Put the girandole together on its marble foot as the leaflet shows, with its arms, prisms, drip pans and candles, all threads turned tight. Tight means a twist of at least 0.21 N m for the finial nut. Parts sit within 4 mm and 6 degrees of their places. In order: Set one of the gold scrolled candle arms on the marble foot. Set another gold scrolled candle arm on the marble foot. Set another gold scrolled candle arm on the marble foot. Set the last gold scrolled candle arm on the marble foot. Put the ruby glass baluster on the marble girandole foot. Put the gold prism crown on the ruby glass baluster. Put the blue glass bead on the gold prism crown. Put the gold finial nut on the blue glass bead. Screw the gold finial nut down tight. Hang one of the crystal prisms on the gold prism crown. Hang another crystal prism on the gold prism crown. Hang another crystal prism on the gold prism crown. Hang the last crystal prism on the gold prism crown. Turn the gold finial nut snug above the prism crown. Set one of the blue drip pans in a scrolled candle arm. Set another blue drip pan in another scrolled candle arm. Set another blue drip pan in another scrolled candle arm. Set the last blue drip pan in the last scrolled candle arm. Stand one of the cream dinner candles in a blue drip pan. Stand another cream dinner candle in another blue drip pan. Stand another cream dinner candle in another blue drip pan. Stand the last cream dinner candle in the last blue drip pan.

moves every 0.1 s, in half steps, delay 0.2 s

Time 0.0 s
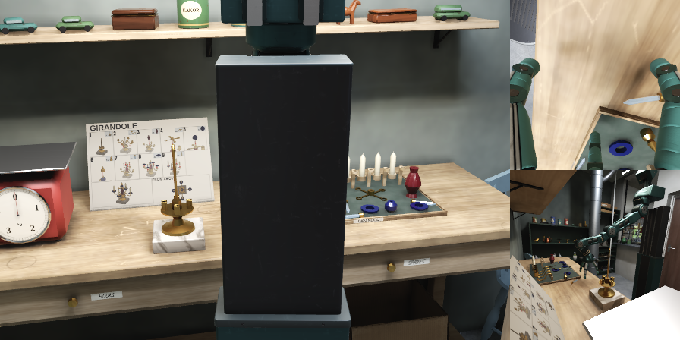C520 R511674631500600500503500600147t500416653i573542653m427542653e512591587

hold
R495496513506496501500t500506500i495497500m505497500
R485488534515490504500t500512500i490494500m510494500
R471472561527482508500t500511500i490494500m510494500
R460458580538476510500t500509500i491495500m509495500
R453444587546470510500t500506500i491495500m509495500
R448434583548468511500t500505500i491495500m509495500
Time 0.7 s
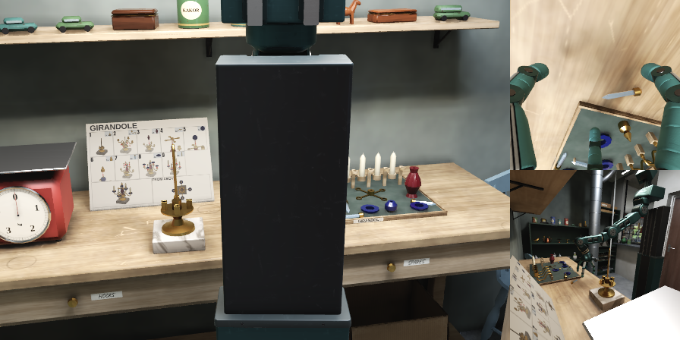C520 R505669643494598518491482598124t500429653i561535653m439535653e510594586

R445422576549466508500t500505500i491495500m509495500
R444414564551466507500t500507500i491495500m509495500
R445406554549466505500t500508500i490494500m510494500
R444402542548466504500t500508500i490494500m510494500
R445394532549466501500t500508500i490494500m510494500
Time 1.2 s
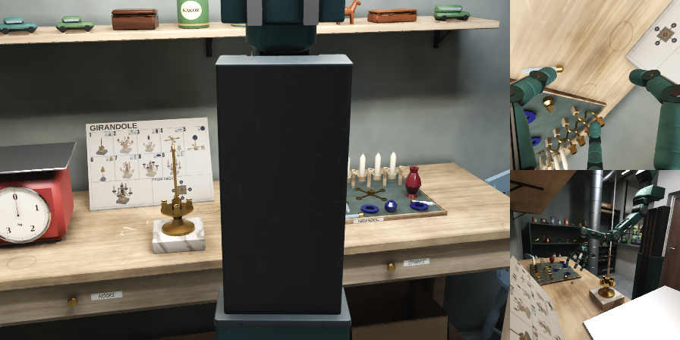C520 R490648663476581554467441574096t500439653i547527653m453527653e506600580

R445388518550466500500t500508500i490494500m510494500
R447384504549466498500t500508500i489494500m511494500
R449382493549468498500t500510500i489494500m511494500
R456388484547472498500t500512500i489494500m511494500
R463400477543474495500t500512500i495497500m505497500
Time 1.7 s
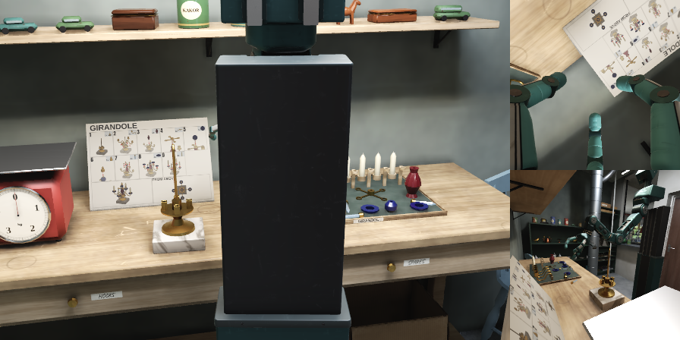C520 R477620667459556572450420534067t500451653i533519653m467519653e503605575

R473420475535480495500t500513499i496498499m504498499
R481444479525486498500t500502499i497498499m503498499
R489468488513492498500t500508497i487492495m513492495
R497486495t500503500i499500500m501500500
R500498500
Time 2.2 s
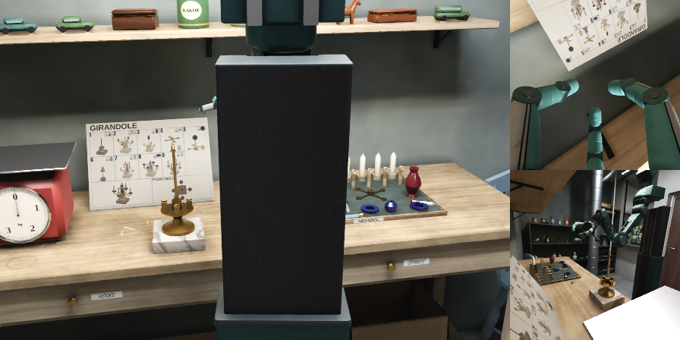C520 R468598662446534577444417497038t500467652i521512651m478512651e501609570

Rt500502501
Rt500504499i495497498m505497498
Rt500512496i484491493m516491493
Rt500501500i499499500m501499500 B500500499
Rt500497502i508504503m493504503 B501500494
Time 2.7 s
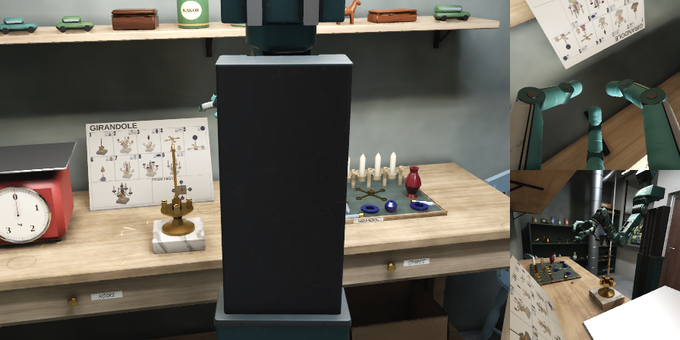C520 R468597662446534577444417497032t500473651i520511651m480511651e501609570

B502500484
B503500473
R504500502 B504500462
B505500453
B506500444
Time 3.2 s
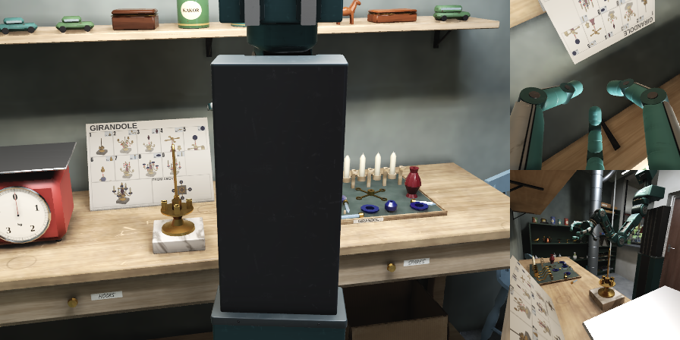C520 R477597665450534580444417500037t500473652i524514652m477513652e504609571

R503500501 B507500436
B508499430
B508499425
R502500499 B509499421
B509499419
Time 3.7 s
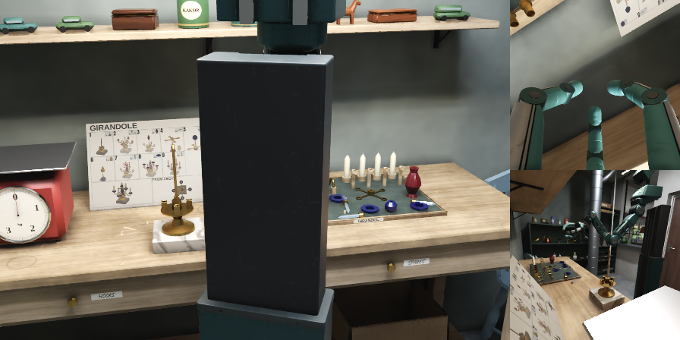C520 R517597672470534589445417513038t500472653i524514652m477513652e520609575

B509499418
B509499418
B509499420
B508499424
R500500500 B508499429
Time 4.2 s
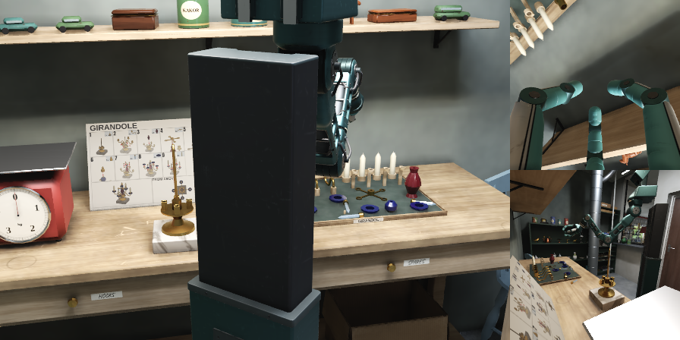C520 R570597667497534594452417528038t500472653i524514652m477513652e544609574

B507499436
B506499443
B505499452
R496498501 B504500460
B503500471
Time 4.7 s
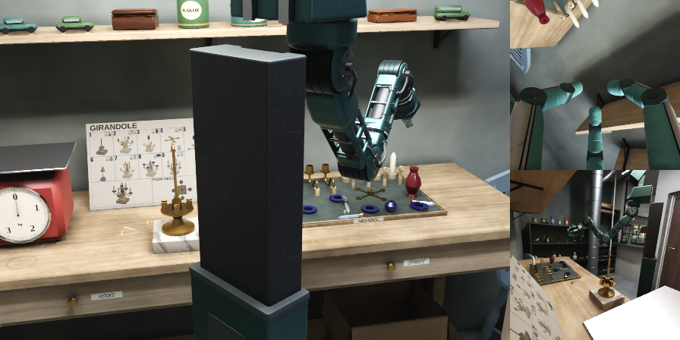C520 R613597651521534592460417540038t500472653i524514652m477513652e566609566

B502500481
R498500501 B502500491
R497500502 B506500498
B516500501
B530500501
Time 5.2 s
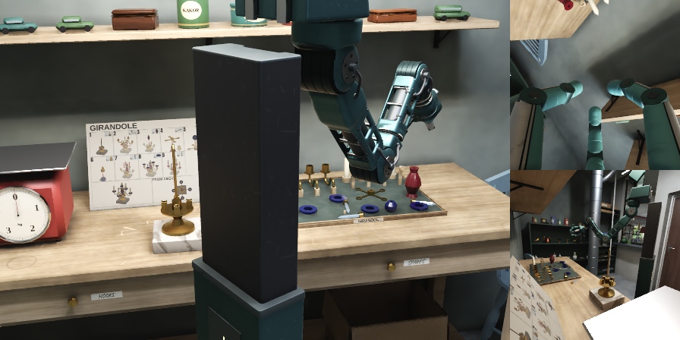C520 R622597646527533590463417542038t500472653i524514652m477513652e570609564

R509506506500500500500 B542500501
B552500501
B559500501
B564500501
B566500500
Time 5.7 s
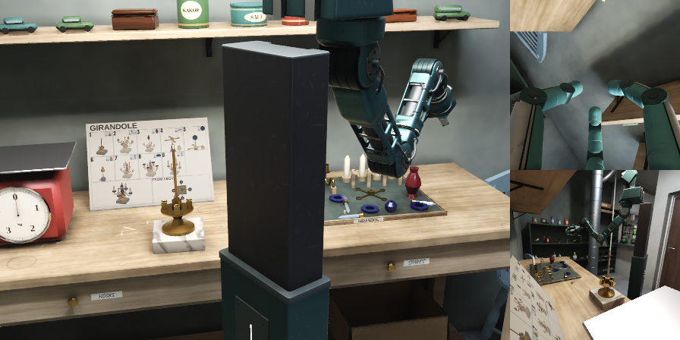C520 R641598660528533590463417542038t500472653i524514652m477513652e588609578

B565500500
B560500499
B553500500
B544500500
B533500500
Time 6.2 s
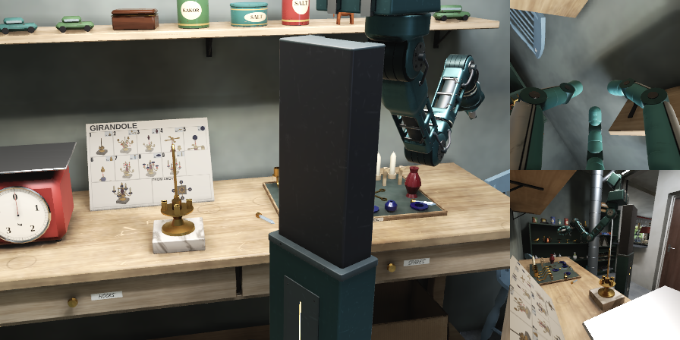C520 R668598680527533590463417542038t500472653i524514652m477513652e615609597

B521500499
B509500501
B502500507
B501500518
B503500532
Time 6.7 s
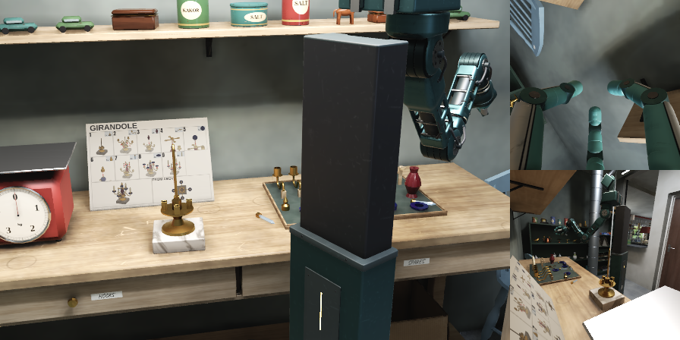C520 R674598686527533590463417542038t500472653i524514652m477513652e622609604

R499502503 B505500545
R500504507 B506500557
B507500566
B508500572
B508501576
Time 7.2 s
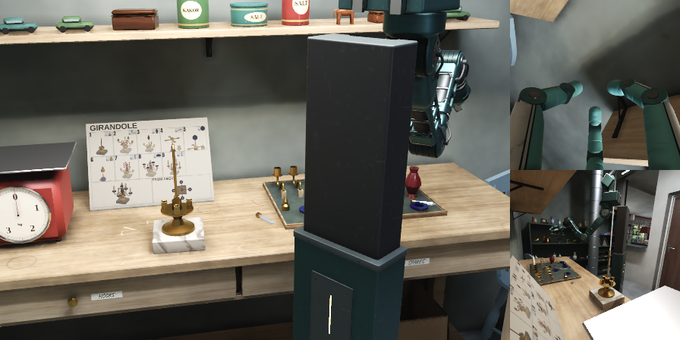C520 R654598701513533593457417536038t500472653i524514652m477513652e616609610

B508501578
R500500500 B508501578
B508501574
B508500569
B507500562
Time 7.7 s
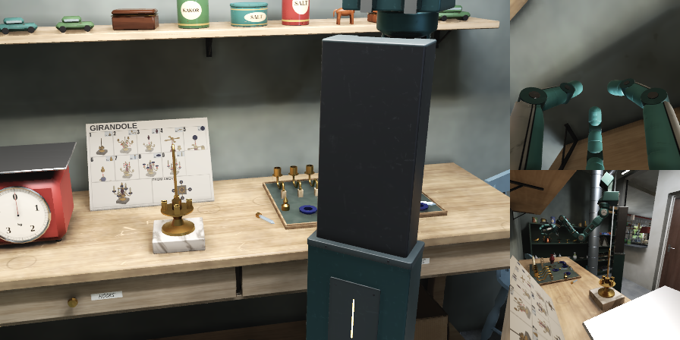C520 R611597721487533593449417522038t500472653i524514652m477513652e600609623

B506500552
B504500541
R503498498 B503500527
B502500514
R506498498
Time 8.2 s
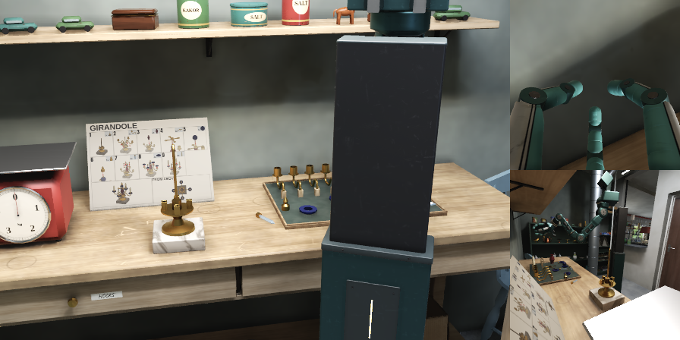C520 R579598727469533589445417512038t500472653i524514652m477513652e586609630

R504500499
hold
hold
hold
hold
